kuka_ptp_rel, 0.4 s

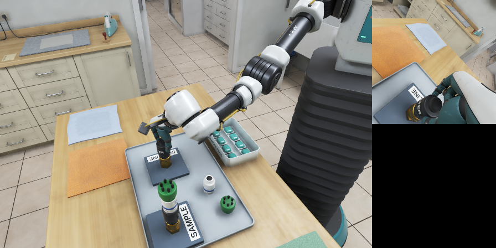R joints 54 15 38 -28 -99 97, 548 -488 123, 0 0 -100, -39 -92 0, 26, tips 15 19 125, 15 74 125, 6 45 62, -10 43 56, -22 41 51. Torso joints 429. Base. Camera 970 -123 656, -65 -42 -64, -51 86 -5

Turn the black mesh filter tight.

PTP_REL {A1 -13.68, A2 3.26, A3 24.40, A4 7.69, A5 7.62, A6 -28.65}
GRIP(30.8)
SET_thumb({thumb_x 0.1, thumb_y -2.7, thumb_z 0.0})
SET_index({index_x -0.1, index_y 3.8, index_z 0.1})
SET_middle({middle_x 0.0, middle_y -0.2, middle_z 3.5})
SET_ring({ring_x 0.2, ring_y -0.3, ring_z 3.2})
SET_little({little_x -0.4, little_y 0.0, little_z 2.1})
